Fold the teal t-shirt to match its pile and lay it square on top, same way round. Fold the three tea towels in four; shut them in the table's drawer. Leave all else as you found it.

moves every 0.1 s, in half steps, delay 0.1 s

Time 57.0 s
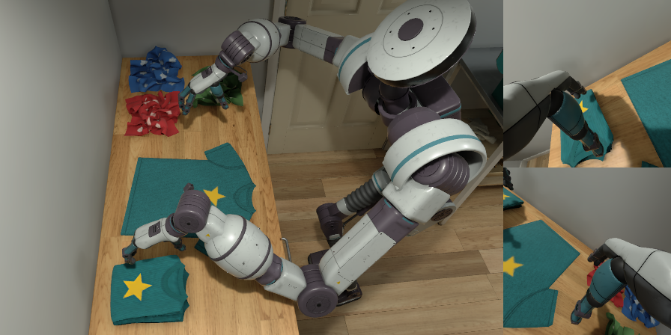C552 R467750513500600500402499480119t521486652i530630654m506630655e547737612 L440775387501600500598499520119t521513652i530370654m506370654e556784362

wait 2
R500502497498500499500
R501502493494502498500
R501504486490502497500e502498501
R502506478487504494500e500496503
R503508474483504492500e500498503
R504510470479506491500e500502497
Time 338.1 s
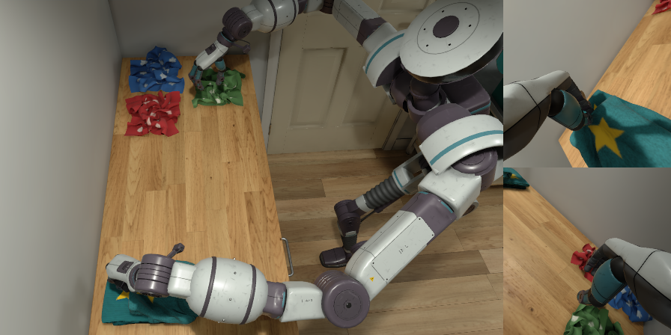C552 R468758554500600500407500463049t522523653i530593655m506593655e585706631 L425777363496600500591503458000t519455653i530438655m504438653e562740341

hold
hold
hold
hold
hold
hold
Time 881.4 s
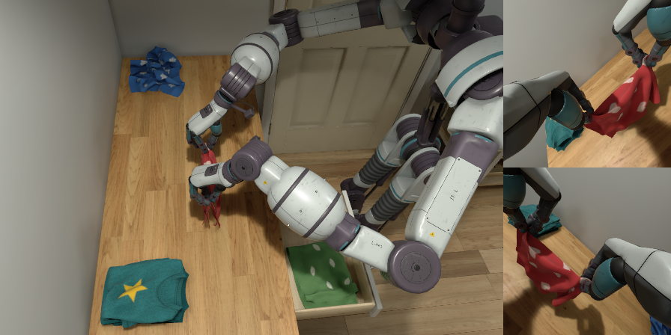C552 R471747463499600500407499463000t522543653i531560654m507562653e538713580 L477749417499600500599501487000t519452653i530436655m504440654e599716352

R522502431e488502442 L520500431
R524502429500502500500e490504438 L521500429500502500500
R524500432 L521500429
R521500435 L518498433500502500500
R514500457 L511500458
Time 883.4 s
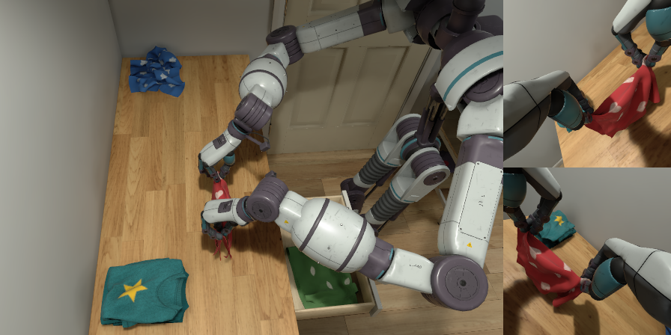C552 R481753440499600500406500465000t522543653i531560654m507562653e536718561 L487754394499600500599501485000t519452653i530436655m504440654e617710340

R529532503 L527530504498500499500
R534528502 L533528504
R540528504 L540528504
R540528504 L540528504
R539528506 L540528504
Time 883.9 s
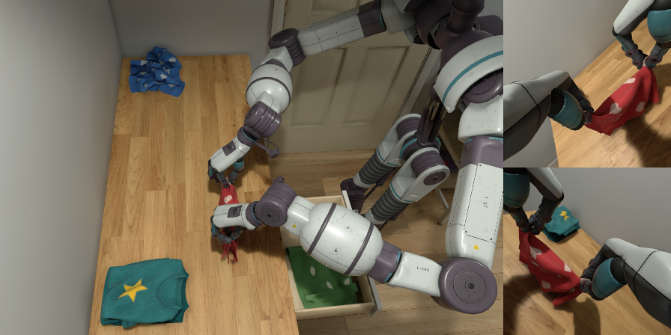C552 R489761441499600500407499465000t522543653i531560654m507562653e539723563 L494762395500600500599500486000t519452653i530436655m504440654e623710339

R537528504 L537528504
R537528504e511516512 L536528503
R536524503e510512510 L536524503
R535522505 L533522504
R535522505 L535522505
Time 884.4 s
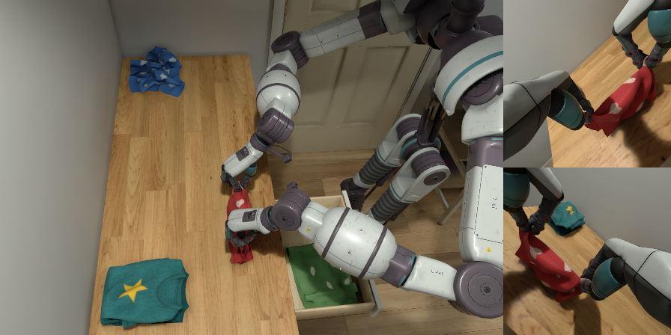C552 R498768442499600500407499465000t522543653i531560654m507562653e543727566 L503769396500600500599500486000t519452653i530436655m504440654e631709336

R535524505 L535524505
R533524504 L534524502
R534524502 L533522504
R533524504 L533522504
R533522504 L535524505
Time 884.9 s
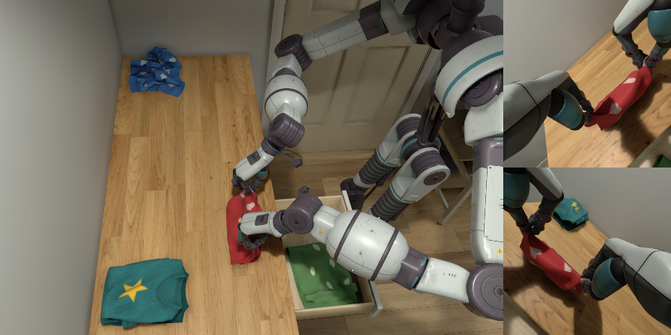C552 R507774443499600500406499465000t522543653i531560654m507562653e547732568 L513775397500600500599500486000t519452653i530436655m504440654e637708334

R535522505e511512509 L535522505
R537522504e511512509 L537522504
R537518504e512512507 L539518503
R540518504e515516507 L540520504
R540518504e515516507 L537518504
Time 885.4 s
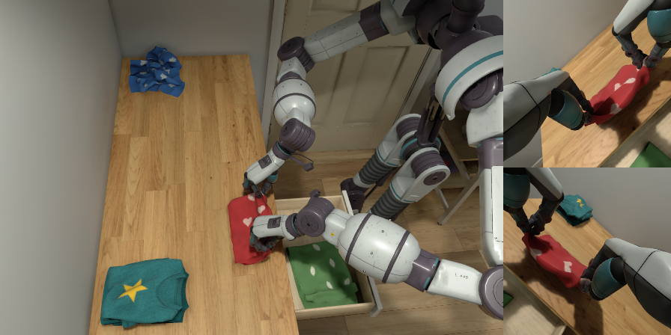C552 R516780444499600500407499464000t522543653i531560654m507562653e550736570 L522781398500600500599500486000t519452653i530436655m504440654e644705333

R540518504e515516507 L539518506
R540518504e515514507 L539518503
R540518504e515514507 L540518504
R537518504 L536518503
R522510502 L523510503
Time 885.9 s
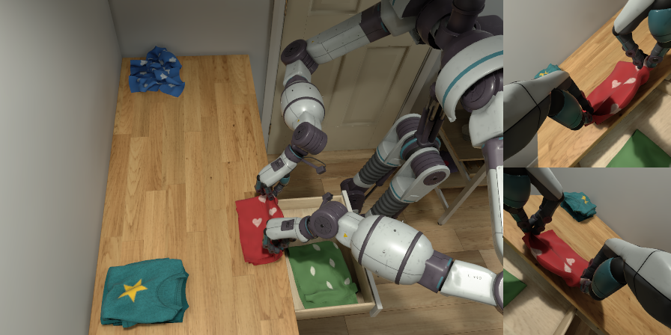C552 R527784446499600500407499465000t522543653i531560654m507562653e554740571 L532785399500600500599500486000t519452653i530436655m504440654e650701331

R507504501
hold
hold
hold
hold
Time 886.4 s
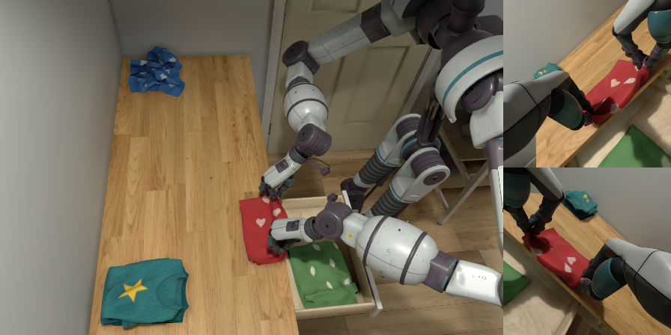C552 R529786446499600500406499465000t522543653i531560654m507562653e555741572 L535787399500600500599500486000t519452653i530436655m504440654e651700330

hold
R503500500 L503502500
R512508502 L512508502
R523514503 L522516502
R530518504498500499500 L529518503
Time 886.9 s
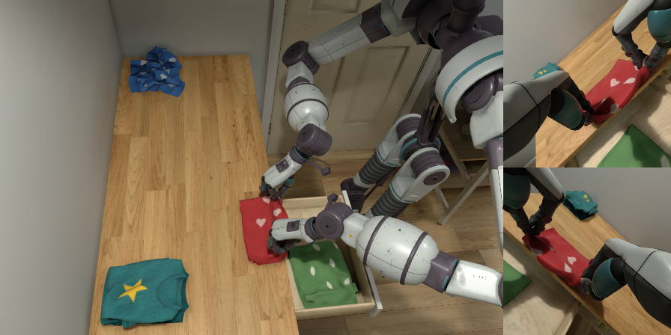C552 R530786446499600500407499465000t522543653i531560654m507562653e555741572 L536787400500600500599500486000t519452653i530436655m504440654e652700330

R530516504 L532518502
R530518504 L532518502500502500500
R530520504e509510502 L529520503
R529520503 L529520503
R529518503 L530520504
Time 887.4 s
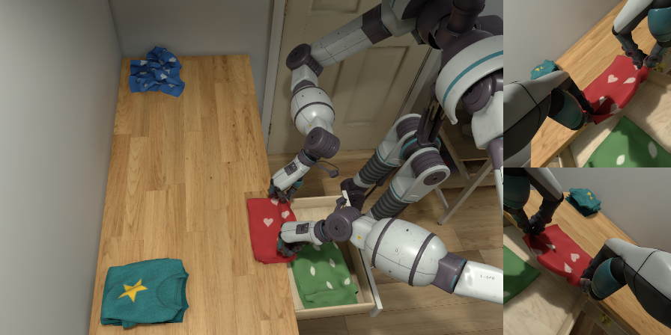C552 R537790447500600499407500465000t522543653i531560654m507562653e559745573 L543792400500600500599500485000t519452653i530436655m504440654e655698330

R530518504 L530518504
R530518504 L530518504
R530520504 L529520503
R530520504 L529520503
R527522504 L527520501
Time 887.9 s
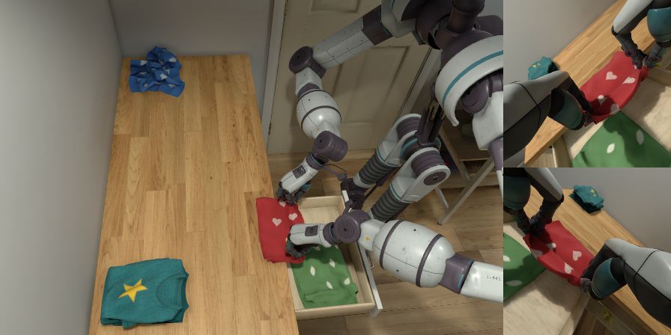C552 R545795448500600499407500464000t522543653i531560654m507562653e563748573 L550796401500600500599500485000t519452653i530436655m504440654e659696329

R526524503e512508502 L526522503
R526524503e510508500 L526522503
R526524503e512508502 L526522503
R526526503 L526522503e504494498
R526526503 L525520504e507496498
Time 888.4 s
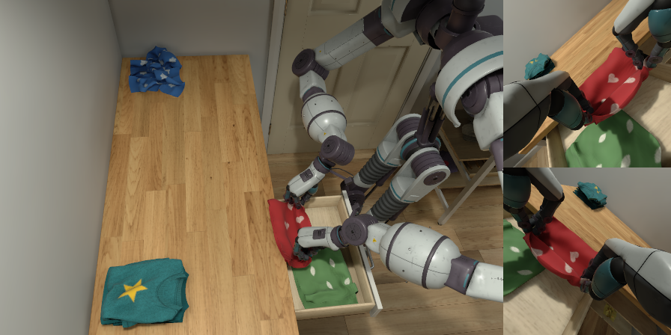C552 R552801448500600500407500465000t522543653i531560654m507562653e566751574 L558802402500600500599500485000t519452653i530436655m504440654e661696329

R526526503 L524520502
R526526503 L526522503
R523524503 L526522503
R527526504 L526522503
R530522504 L529520503
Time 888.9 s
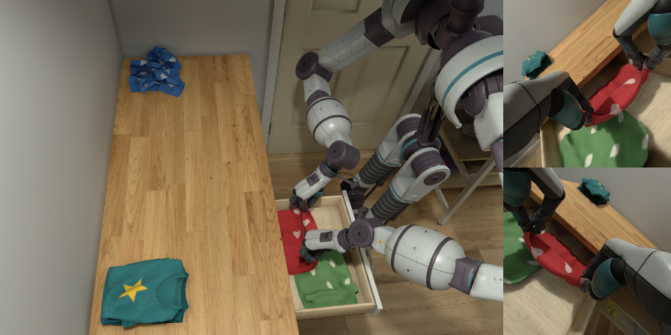C552 R559808449500600500406500465000t522543653i531560654m507562653e571754575 L564808403500600500599500485000t519452653i530436655m504440654e664696329

R530518504 L530516504
R533518504e513508500 L533514504
R533518504 L533514504
R533516504 L533514504
R533518504 L533516504
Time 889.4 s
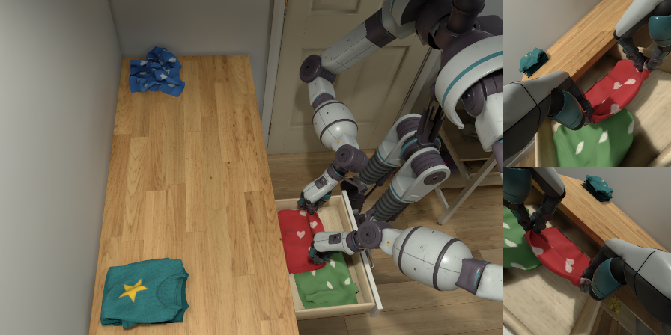C552 R566813450500600500406500465000t522543653i531560654m507562653e575757575 L571812403500600500599500485000t519452653i530436655m504440654e667696330

R533518504 L533514504
R535518505 L533514504
R533518504e516508500 L535516505
R533516504e511506499 L530514504
R519510502 L522510502
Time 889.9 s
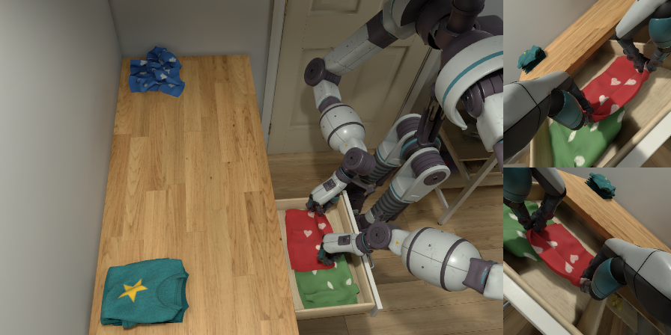C552 R575818451500600500407500465000t522543653i531560654m507562653e580760575 L580816405500600500599500485000t519452653i530436655m504440654e670695330

R509504502
hold
hold
hold
hold
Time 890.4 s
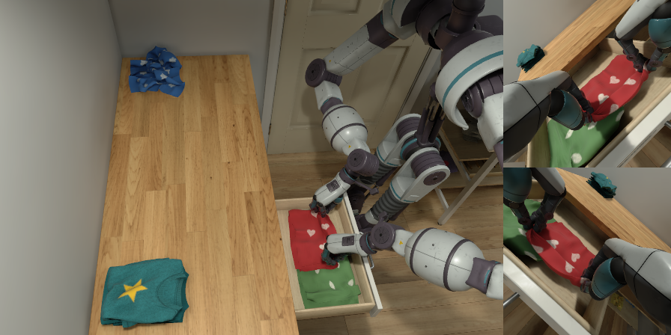C552 R578819451500600500406500465000t522543653i531560654m507562653e581761575 L583817405500600500599500485000t519452653i530436655m504440654e671695330

hold
Rt504534487i498479490m500493496 L500500500502500501500t506468486i499524489m503509495
Rt502519494i499494497m500503499 L500498500t504484493i500507496m502498498
R503500500t500497499i500517502m500515501 Lt503507499i500489499m500482501
Rt500486500i500524500m500521501 L503498500t502519501i500480500m501480501
Rt500482501i499524499m500521501 L503498500t502522502i499479500m502483500
